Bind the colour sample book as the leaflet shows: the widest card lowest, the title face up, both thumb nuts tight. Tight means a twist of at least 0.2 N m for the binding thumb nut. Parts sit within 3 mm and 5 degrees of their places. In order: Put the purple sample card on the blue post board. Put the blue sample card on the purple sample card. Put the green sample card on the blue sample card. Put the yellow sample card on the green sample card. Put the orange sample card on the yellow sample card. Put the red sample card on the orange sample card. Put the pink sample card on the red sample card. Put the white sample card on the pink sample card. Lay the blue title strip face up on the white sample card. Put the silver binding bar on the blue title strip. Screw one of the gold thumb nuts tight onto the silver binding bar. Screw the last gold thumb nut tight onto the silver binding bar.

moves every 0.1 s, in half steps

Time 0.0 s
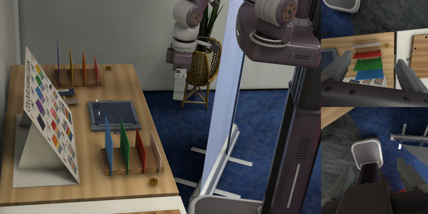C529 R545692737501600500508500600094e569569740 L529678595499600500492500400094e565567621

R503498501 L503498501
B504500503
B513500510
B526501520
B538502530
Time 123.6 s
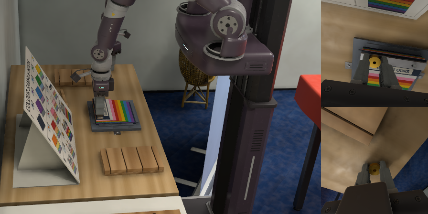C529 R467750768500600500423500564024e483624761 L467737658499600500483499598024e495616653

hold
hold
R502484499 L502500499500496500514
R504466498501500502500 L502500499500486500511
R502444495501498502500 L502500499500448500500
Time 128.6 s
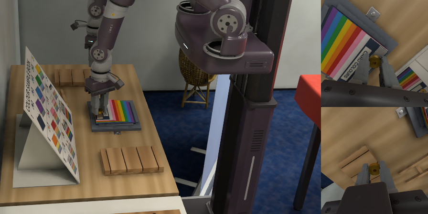C529 R455726725500600500480500402024e484604727 L467737658499600501417500444025e495616653

L502498499498608501500
L502498499500610500500
L502498499500610500500
L502498499500608500500
L502498499500608500500
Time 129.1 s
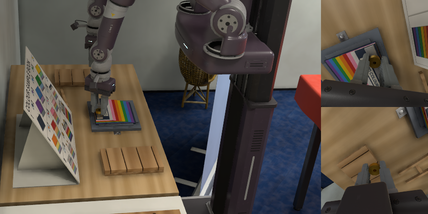C529 R456726725500600500480500402024e484604727 L467737658499600500410499544025e495616653

L502498499500608500500
L502498499500610500500
L502498499500602500500
L504498498500562500500
L504498498500522500500
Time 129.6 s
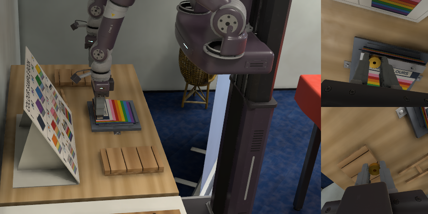C529 R455726725500600500480500402024e484604727 L467737658499600500477499597025e495616653

hold
L502498499
L502498499500498500514
L502498499500496500510
L502498499500486500500
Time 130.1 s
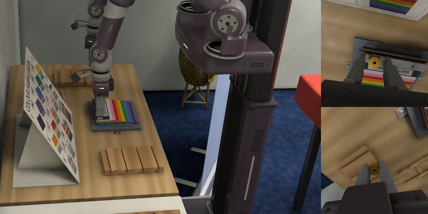C529 R456726725500600500480500402024e484604727 L467737657499600500478499598039e495616653

L502498499500448500500
L502498499500410500500
L502498499500396500500
L502498499500392500500
L502498499500392500500
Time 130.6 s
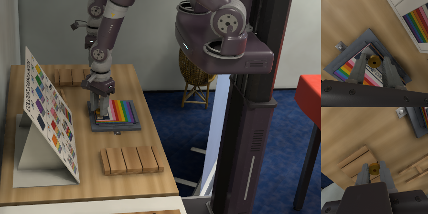C529 R456726725500600500480500402024e484604727 L467737657499600501415499553035e495616652

L502498499500392500500
L502500499500392500500
L504500498500392500500
L504498498500392500500
L502498499500392500500
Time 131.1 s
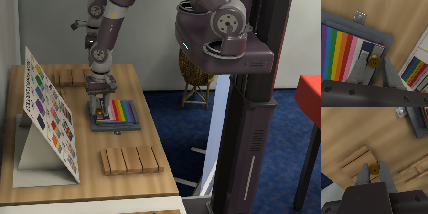C529 R456726725500600500480500402024e484604727 L467737657499600500411499454035e495616652

L503498501500392500500
L503498501500392500500
L502498499500390500500
L502498499500392500500
L502498499500392500500
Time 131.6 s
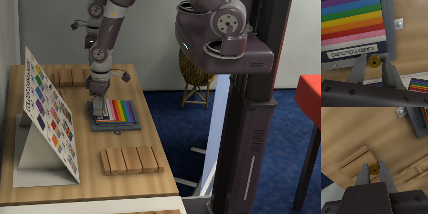C529 R456726725500600500480500402024e484604727 L467737657499600500495500400035e495616653

L502498499500394500500
L502500499501392502500
L502500499501390502500
L502498499500392500500
L502498499500392500500
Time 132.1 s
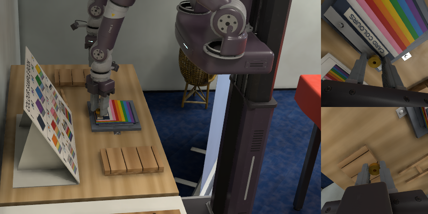C529 R456726725500600500480500402024e484604727 L467737657499600500583500445035e495617653

L502498499501392502500
L502498499501392502500
L502498499500392500500
L502498499500398500478
L502498499501436502500
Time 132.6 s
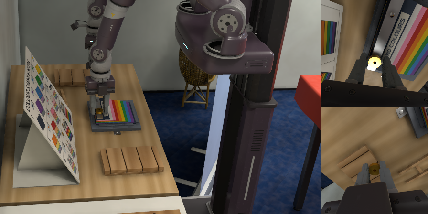C529 R456726725500600500480500402024e484604727 L467737657500600500591500542035e495617653

L502498499501480502500
L503498501500536500500
L503498501500580500500
L502498499500598500500
L502498499500602500500
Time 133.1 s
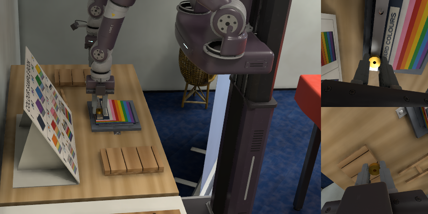C529 R455726725500600500480500402024e484604727 L467737657499600500600501504023e496617653

L502498499500602500500
L502498499500600500500
L502498499500602500500
L502498499500602500500
L504498498500602500500
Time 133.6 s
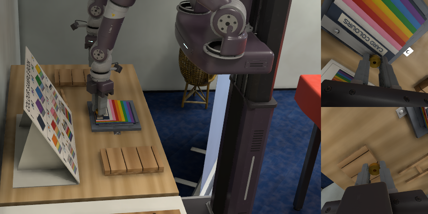C529 R456726725500600500480500402024e484604727 L466737657499600501559501419023e496617652

L504498498498602501500
L502498499498602501500
L502498499500602500500
L502498499500602500500
L502498499498602501500
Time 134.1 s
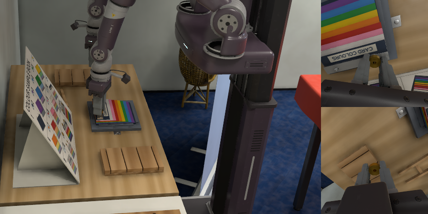C529 R456726725500600500480500402024e484604727 L467737657499600501466500406023e496617652

L502498499498602501500
L502498499498602501500
L502498499498602501500
L502498499498602501500
L502498499500602500500
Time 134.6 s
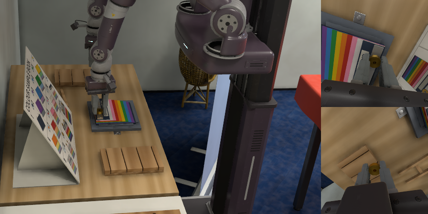C529 R456726725500600500480500402024e484604727 L467737658499600500403499476023e496617653

L501498497500602500500
L501498497500602500500
L502498499500602500500
L502498499500602500500
L502498499500602500500
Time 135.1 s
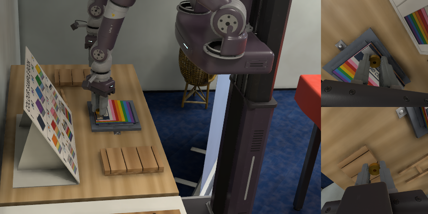C529 R456726725500600500480500402024e484604727 L467737658499600500425499567023e496617653

L502498499500602500500
L501498497500596500500
L501498497500562500500
hold
hold
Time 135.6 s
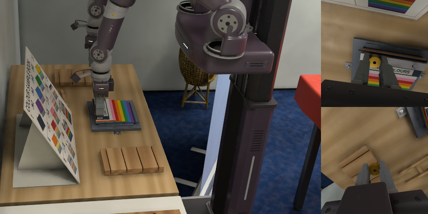C529 R456726725500600500480500402024e484604727 L467737658500600500480500598023e496617652

hold
L501498497500502500517
hold
hold
hold
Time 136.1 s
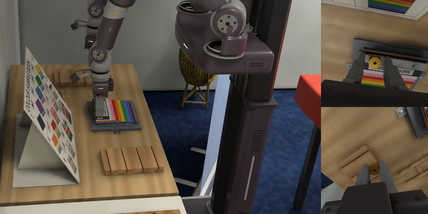C529 R455726725500600500480500402024e484604727 L466737657500600500481500598040e495617652

L504488500
L504468498
L508450488499498503500
L516442471500492500500
R502498499501498502500 L526446449499486498500
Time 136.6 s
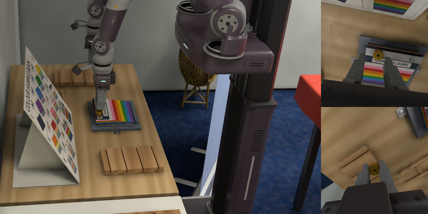C529 R456726725500600500480500402024e484604727 L468728654499600500479499598040e499608650

R502498499 L538460427499478498500
R505498496 L544470415500474500500
R504498489502498499500 L546474410500472500500
R509500472504492500500 L547476409499470498500
R517502449508484499500 L547476407498468496500
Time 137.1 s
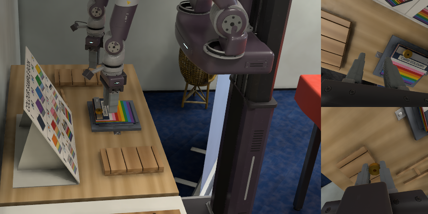C529 R456726722500600502483502401024e484604725 L479719632499600500456499590040e505597634

R522504427513478499500 L548474407499466498500
R526506410515474500500 L548476407499466498500
R528508400517470499500 L547476409499466498500
R530508399517468499500 L545476413499466498500
R527508403515470500500 L541478423499470498500
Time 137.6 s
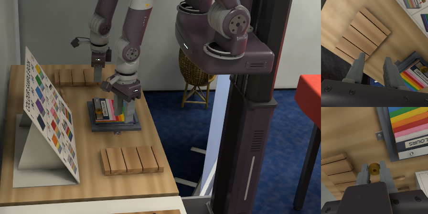C529 R463728698498598518509518402024e490608702 L491713607499600501430499572040e515591617

R526510405514472502500 L533482440497476499500
R522512420511478504500 L521490463497484497500
R516516447507484501500 L509496485
R509518470504490500500
R504518489
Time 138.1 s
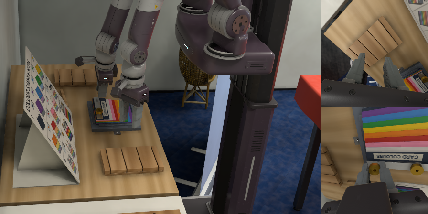C529 R467732679492596528527529408024e497616687 L495710597500600500422500562040e519589612

R502512499
hold
hold
hold
hold
L502496504
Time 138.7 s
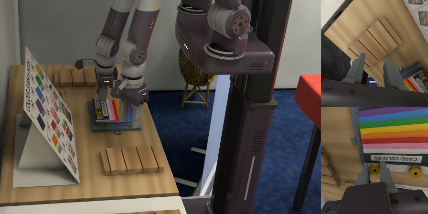C529 R467734679492596527527528408024e497617686 L495710597500600500422500562040e519589612

R501498506 L501496506
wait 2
R502498504
hold
R501498502
R494502501
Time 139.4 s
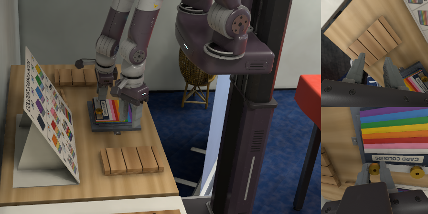C529 R467734679492596527527528408024e496617686 L495710598500600500422500562040e519589613

R487508501
R486510502
R487510501
R494508501
R498506501500500500500
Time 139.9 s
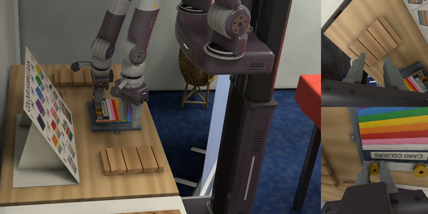C529 R464737679492596527527528408024e494621686 L495710598500600500422500562040e519589613

R500504504
R501502506
R501502508
R499500507497500499500
R500498509492500497500
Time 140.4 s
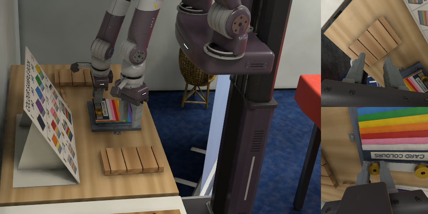C529 R464738680493596526527527408024e494621687 L495710598500600500422500562040e519589613

R500500509485502496500
R501500506478502494500
R502500505474500492500
R502500504475500493500
R501502502481500495500
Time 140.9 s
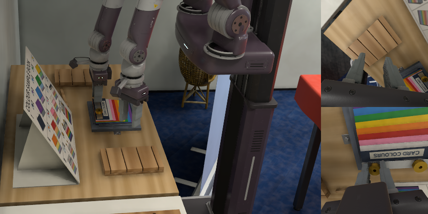C529 R464738680499600505528505404024e489617694 L495710598500600500422500562040e519589613

R502500504490500498500
hold
R502500504497500499500
hold
hold
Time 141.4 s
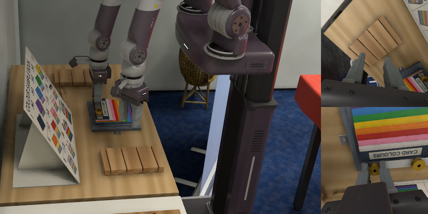C529 R464738680500600501528501404023e488617696 L495710598500600500422500562040e519589613

R502500504500546500500
R502500504500592500500
R502500504500608500500
R500500504498608501500
R500500504498608501500
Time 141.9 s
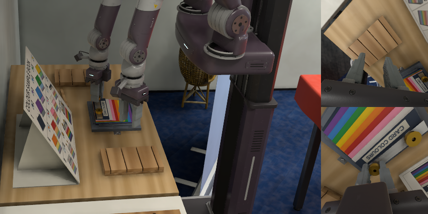C529 R464738680500600501454501411023e488617696 L495710598500600500422500562040e519589613

R500500504500608500500
R502500504500608500500
R502500504500608500500
R502500505500608500500
R502500505501608502500
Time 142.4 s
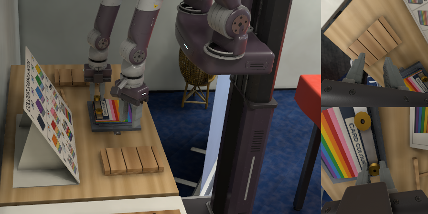C529 R464738680501600501400501493023e488617696 L495710598500600500422500562040e519589613

R502500505501610502500
R502500505498610501500
R502500505498608501500
R502500505500608500500
R502500505500608500500
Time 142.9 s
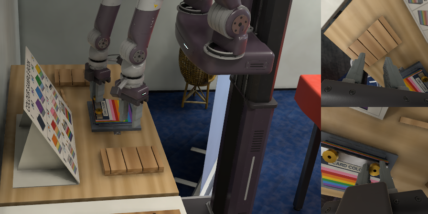C529 R463738680500600500443500582023e488617696 L495710598500600500422500562040e519589613

R502500505500608500500
R502500505500610500500
R502500505500608500500
R504500505500608500500
R503500503500610500500
